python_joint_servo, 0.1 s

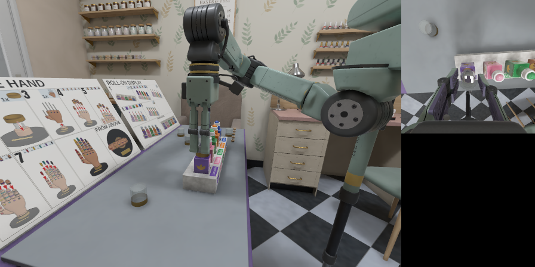R joints 47 104 -69 122 -66 99 -97, 580 111 124, 0 0 -100, -6 -100 0, 42. Torso joints 556. Base. Camera 497 505 263, 21 -94 -28, -97 -22 1
arm.servo_j([0.823, 1.821, -1.199, 2.132, -1.156, 1.735, -1.692])
arm.gripper.move(0.042)
torso.move(0.556)
base.move(0.000, 0.000, 0.000)

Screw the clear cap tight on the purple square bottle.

arm.servo_j([0.822, 1.814, -1.199, 2.133, -1.160, 1.739, -2.164])
